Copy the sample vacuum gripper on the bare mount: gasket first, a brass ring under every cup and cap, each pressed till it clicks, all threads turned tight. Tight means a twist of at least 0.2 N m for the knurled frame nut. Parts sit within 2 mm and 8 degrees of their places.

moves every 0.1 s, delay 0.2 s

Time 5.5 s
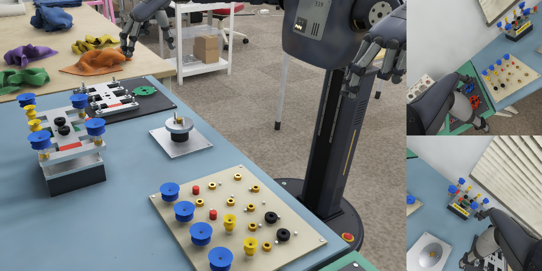C531 R468570470500600500413500450096t515488623i523606624m506606625r490540566l479538560e482548558 L573557387500600500587500550096t515512623i523394624m506394625r490461571l478462565e656559405

R498506510500506500500 L495511498500503500500t500488501i500515501m500512500
R495512519500512500500t500505501m500495500 L489521496500507500500t500488501i501513500m500512500l500499498
R491518528500519500500t500504501m500499500 L483533493500513500500t500487500i501511500m500512500
R490522534500524500500t500510502i500496501m500496501r500500499l500501498 L479541491500517500500t500488500i500512500m500512500
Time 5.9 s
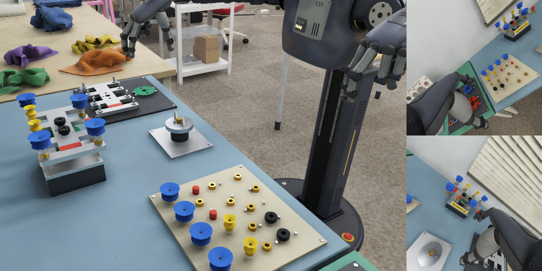C531 R467572473500600500410500455093t515492624i523599625m506602625r490540566l479538560e482549560 L572561387500600500588500547084t515504624i523407625m506403625r490460566l478461560e656560405

R490523535500527500500t500501500i500499500m500499500r499500500l500501500e497497518 L477546491500521500500t500487500i500513500m500512500
R491521532501527500500t500505501i500497501m500497500r500500499l500500499e498485516 L476546491500524501500t500488500i500512500m500512500e500502500
R492517528501525500500t500496499i501502500m500500499e499481512 L479543491500523501500t500489500i500505500m500512500e493496496
R493515525500523500500r500500501l501500500e500482509 L481540491500521501500i500504500m500505500e484512495
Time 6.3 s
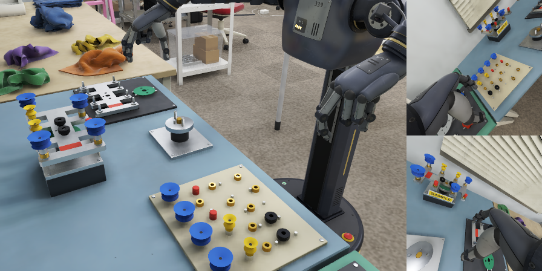C531 R463581487500600499400500490085t515498625i523596626m506599626r490540566l479539559e481551568 L562579383501600500598499521053t515488624i524422625m506418625r490460566l479461560e655564406

R493516525500524499500i500502499r500500501l500500501e501482506 L479541490500521501500t500498500m500504500e471533495
R493517526500526499500l500500501e501482504 L475545490500523501500t500501500i500501500m500501500
R492517527501528500500e502481502 L475547490499523500500t500493499i499504499m500506499r500500499l500500499
R492517527501528500500e503480499 L477547492499522500500t500499500i500501500m500501500r501500500l501500500
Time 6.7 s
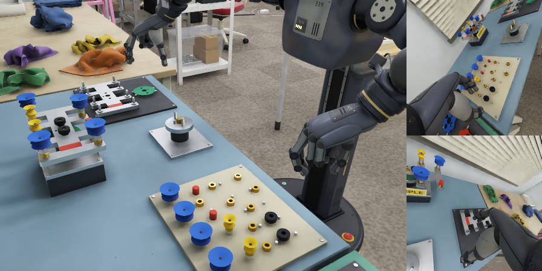C531 R461588498500600499404500527088t515495625i524598626m506599625r490540566l479539559e481543572 L553597379500600501599500488038t515480624i524427625m506427625r490460566l479461560e648570404

R492517527500528500500e503482500 L481544494499516500500t500499500i500499500
R492516527500528500500e503483499 L486538495499510501500
R493517528500528500500e503484498 L492531496499505501500i500499500r499500500
R493517528500528500500e501494500 L497523498
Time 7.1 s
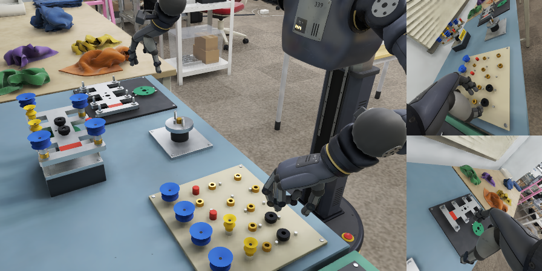C531 R457596510500600500423500564089t515495624i523598625m506599625r490540566l478539560e482535573 L544617376500600500592500461035t515478624i524428625m506428625r491460566l479461560e631583404

R492517528500528499500e499504504 L500514500
R492518529501528499500e499505504 L500505500500500500500
R492519531501528500500e499504505
R491520532500527500500e498509509
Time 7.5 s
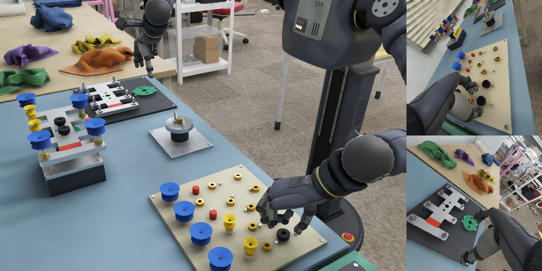C531 R454604522500600499457501590089t515495624i523598625m506599625r490540566l478539560e482533574 L543626375500600500591500458035t515478624i524428625m506428625r490460566l479461560e627587405

R490523534500527500500
R490526536500527500500
R491527533500522500500
R493528527500515500500
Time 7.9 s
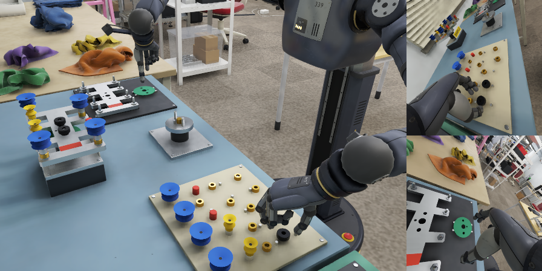C531 R450613537500600500497500600089t515495624i523598625m506599625r490540566l478539560e482537578 L542626375500600500591500458035t515478624i524428625m506428625r490460566l479461560e627587405

R496525517500508500500
R498520508
R499512502
R500505500
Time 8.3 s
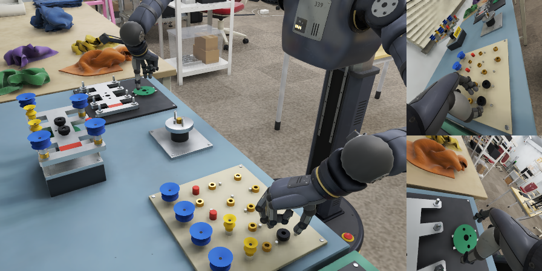C531 R448625547500600500517500599089t515495624i523598625m506599625r490540566l478539560e481544583 L542625375500600500591500458035t515478624i524428625m506428625r490460566l479461560e627587405

R500501500500500500500
hold
hold
hold
R501500500
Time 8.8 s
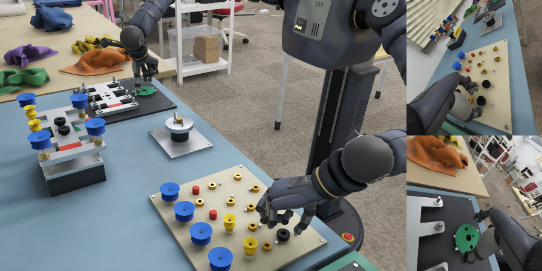C531 R447627547500600500517500599089t515495624i523598625m506599625r490540566l478539560e481546582 L542626375500600500591500458035t515478624i524428625m506428625r490460566l479461560e627587405

R501502499
R501503499
R501503499
R501504500
R501505500
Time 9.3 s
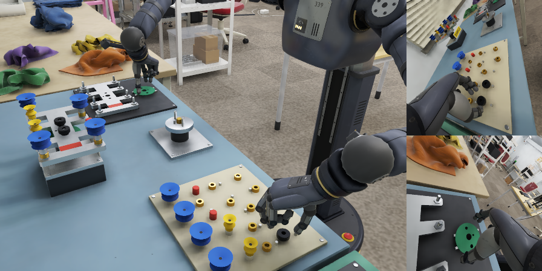C531 R448628546500600500517500599089t515495624i523598625m506599625r490540566l478539560e481546582 L542626375500600500591500458035t515478624i524428625m506428625r490460566l479461560e627587405

R500505500
R500505500
R500506500
R500506500
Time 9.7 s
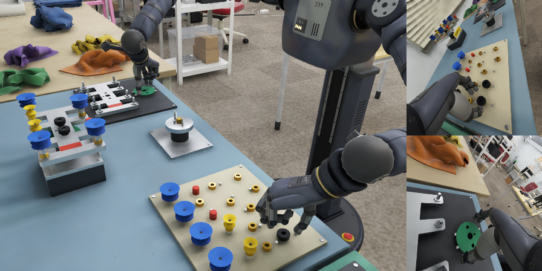C531 R448630546500600500517500599089t515495624i523598625m506599625r490540566l478539560e481547581 L542625375500600500591500458035t515478624i524428625m506428625r490460566l479461560e627587405

R500506500
R500505500
R500505500
R500500500m501499501
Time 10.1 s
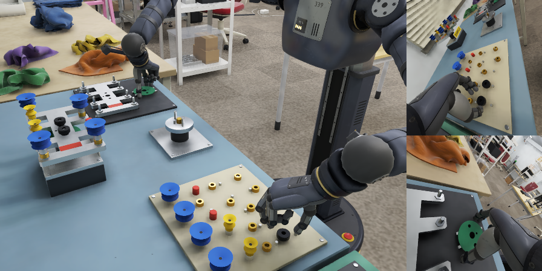C531 R448632546500600500517500599089t515495624i523598625m506599625r490540566l478539560e481549581 L542625375500600500591500458035t515478624i524428625m506428625r490460566l479461560e627587405

hold
hold
hold
R500500500
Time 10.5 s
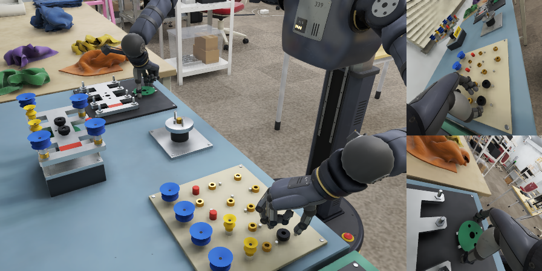C531 R448632546500600500517500599088t515495624i523598625m506599625r490540566l478539560e481549581 L542626375500600500591500458035t515478624i524428625m506428625r490460566l479461560e627587405

hold
R500498500
R500494500
R500493500
hold
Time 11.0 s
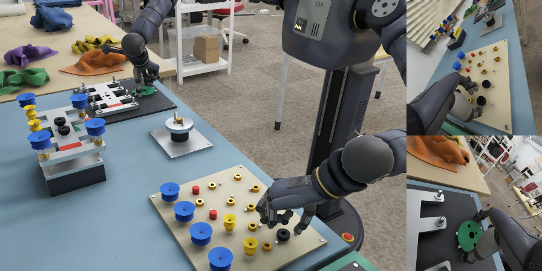C531 R448632546500600500517500599088t515495624i523598625m507598625r490540566l478539560e481549581 L542626375500600500591500458035t515478624i524428625m506428625r490460566l479461560e627587405

hold
hold
Rt500505500i500494500m500495500
hold
Rt500504500i500494500m500495500
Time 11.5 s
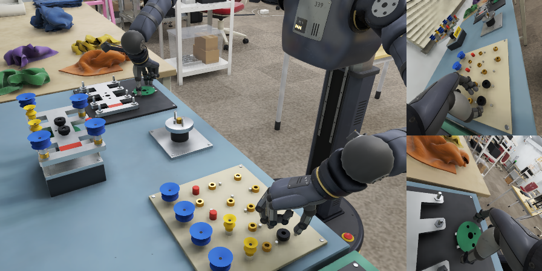C531 R448630546500600500517500599088t515495624i523598625m507598625r490540566l478539560e481548581 L542625375500600500591500458035t515478624i524428625m506428625r490460566l479461560e627587405

Rt500504500i500494500m500495500
Rt500504500i500494500m500495500
Rt500504500i500494500m500495500
Rt500504500i500494500m500495500
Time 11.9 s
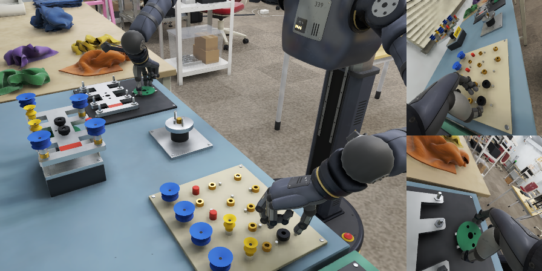C531 R448630546500600500517500599073t515502625i523589625m507591625r490540566l478539560e481548581 L542625375500600500591500458035t515478624i524428625m506428625r490460566l479461560e627587405

Rt500504500i500495500m500495500
Rt500504500i500495500m500495500
Rt500504500i500495500m500495500
Rt500505500i500495500m500495500
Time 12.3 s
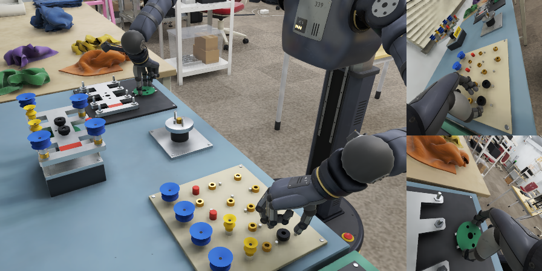C531 R448630546500600500517500599063t515505624i523583625m507585625r490540566l478539560e481548581 L542625375500600500591500458035t515478624i524428625m506428625r490460566l479461560e627587405

Ri500495500m500495500
Rt499500500i500499500m500499500
Rt500505500i500498500m500498499r500500499l500500499
Rt500511500i500496500m500496499r500500497l501500498
Rt501515499i500494499m500494498l501500497
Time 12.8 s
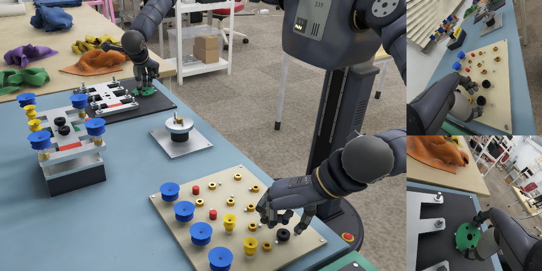C531 R448630546500600500517500599058t515507624i523578625m507581626r490540566l478539560e481548581 L542625375500600500591500458035t515478624i524428625m506428625r490460566l479461560e627587405

R500499501r500500497
R500498501m499493499r500500497l501500497
R500495500r500500497
R500492500r500500497l500501498
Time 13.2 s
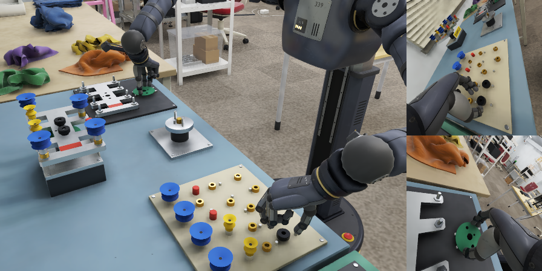C531 R448630546500600500517500599057t515508625i524579625m507582625r490540563l479539557e481547581 L542626375500600500591500458035t515478624i524428625m506428625r490460566l479461560e627587405

R501489498500499500500r500500497l500500498
R503485493500498500500
R507484486500493500500r500501498l500501498
R510485479500485500500
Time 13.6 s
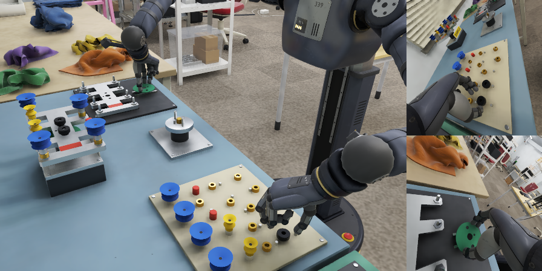C531 R448626546500600500516500599057t515508625i524579625m506582625r490540559l479539554e481546582 L542625375500600500591500458035t515478624i524428625m506428625r490460566l479461560e627587405

R512488476501479500500
R512491476501477500500r499501499l500501499
R511493478500476500500
R511494479499476499500
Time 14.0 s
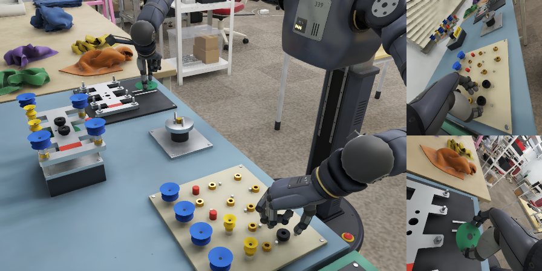C531 R453620537500600501492499600057t515508625i524579625m506582625r490541558l479541552e481542579 L542626375500600500591500458035t515478624i524428625m506428625r490460566l479461560e627587405

R510494480500477500500r500501499l500501499
R509494481500477500500
R509495481500477500500
R509494482500477500500
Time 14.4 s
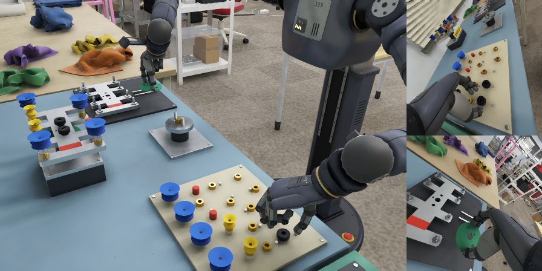C531 R457617528500600501458499591057t515508625i524579625m506582626r490542556l478542551e481538576 L542625375500600500591500458035t515478624i524428625m506428625r490460566l479461560e627587405

R509495483499477500500e502490497
R509495484499477500500
R508495484500477500500
R508496483500477500500
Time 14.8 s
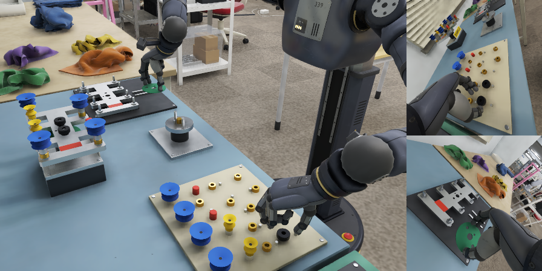C531 R461615520500600500429500570057t515508625i524579625m506582626r490542556l478542551e482535574 L542626375500600500591500458035t515478624i524428625m506428625r490460566l479461560e627587405

R508496483500476500500
R508496484500476500500
R508496484500477500500
R509496484499477499500
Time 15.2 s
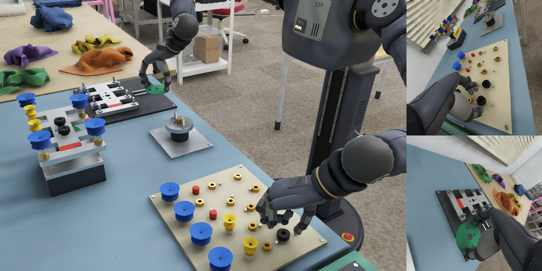C531 R464613512500600501409500541057t515508625i524579625m506582626r490542556l478542551e482532574 L542626375500600500591500458035t515478624i524428625m506428625r490460566l479461560e627587405

R509496484499477499500
R508497484499477500500
R508497483500477500500
R508497483500477500500
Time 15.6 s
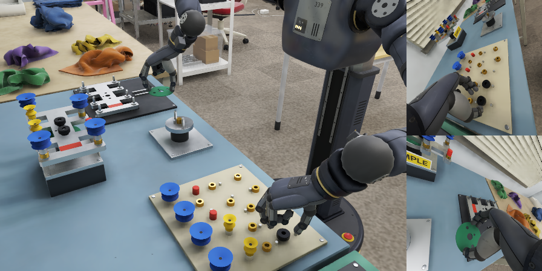C531 R468612505500600500400500507057t515508625i524579625m506582626r490542556l478542551e483530576 L542625375500600500591500458035t515478624i524428625m506428625r490460566l479461560e627587405

R509497483499477500500e501495503
R509498484499477500500
R508497483500477500500
R508498483500477500500
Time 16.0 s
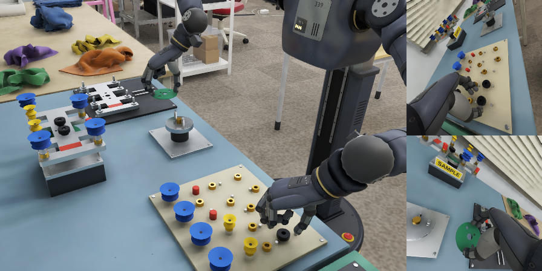C531 R471611497500600500404500472057t515508625i524579625m506582626r490542556l478542551e483529577 L542625375500600500591500458035t515478624i524428625m506428625r490460566l479461560e627587405

R509497482499476500500
R509498482499476500500
R509497481500477500500
R510497480500477499500
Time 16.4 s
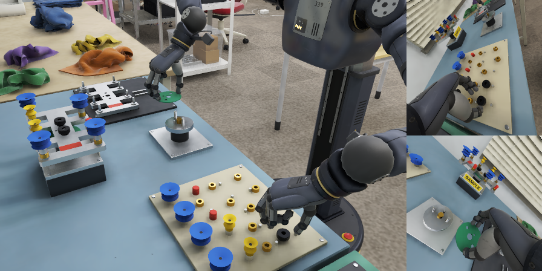C531 R475610490500600500420500440057t515508625i524579625m506582626r490542556l478542551e483529578 L542626375500600500591500458035t515478624i524428625m506428625r490460566l479461560e627587405

R511497479499477499500
R511498478499477500500
R511498477500477500500
R513499475500477500500e503495480
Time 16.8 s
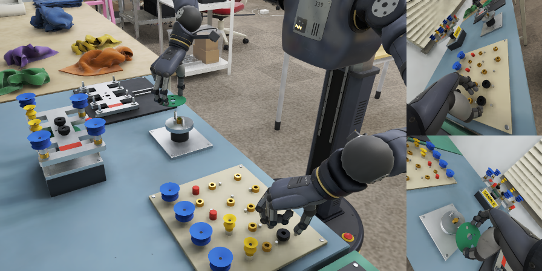C531 R479609481500600500445500416057t515508625i524579625m506582626r490542556l478542551e483528576 L542626375500600500591500458035t515478624i524428625m506428625r490460566l479461560e627587405

R512501477499481500500
R509504482499488500500
R505505489500495500500
hold
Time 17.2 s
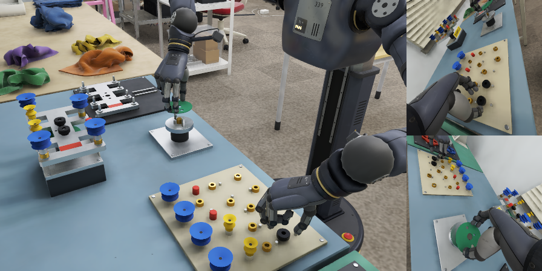C531 R484609470500600500473500404057t515508625i524579625m506582626r490542556l478542551e484527568 L543626375500600500591500458035t515478624i524428625m506428625r490460566l479461560e627587405

hold
hold
hold
hold
R500501500
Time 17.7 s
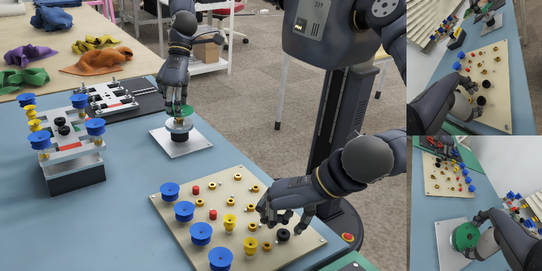C531 R485610469500600500475500403057t515508625i524579625m506582626r490542556l478542551e484528565 L542625375500600500591500458035t515478624i524428625m506428625r490460566l479461560e627587405

R499502499
R499503498500499500500
R499503498
R499503499
R499504500
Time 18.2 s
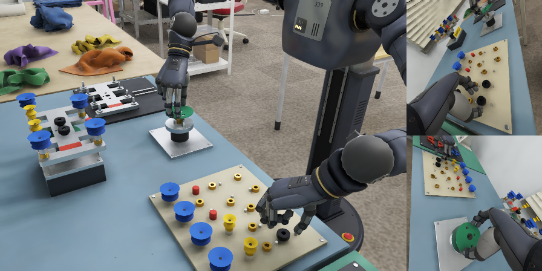C531 R485611468500600501476501403057t515508625i524579625m506582626r490542556l478542551e484529564 L542625375500600500591500458035t515478624i524428625m506428625r490460566l479461560e627587405

R500505500
R500505500
R500505500
R500505500
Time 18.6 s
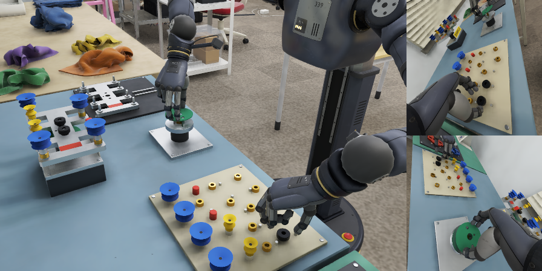C531 R485613468500600500476500403057t515508625i524579625m506582626r490542556l478542551e484530564 L542625375500600500591500458035t515478624i524428625m506428625r490460566l479461560e627587405

R500505500
R500505500
R500505501
R500505501
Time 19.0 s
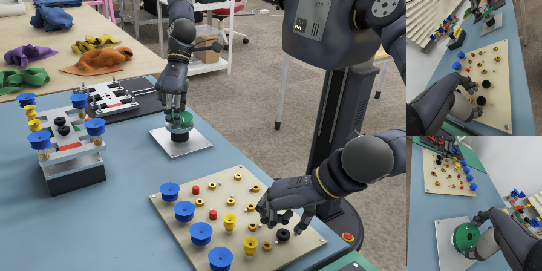C531 R485615468500600500476500403057t515508625i524579625m506582626r490542556l478542551e484532563 L542626375500600500591500458035t515478624i524428625m506428625r490460566l479461560e627587405

R500505500
R500505500
R500505500
R501505501
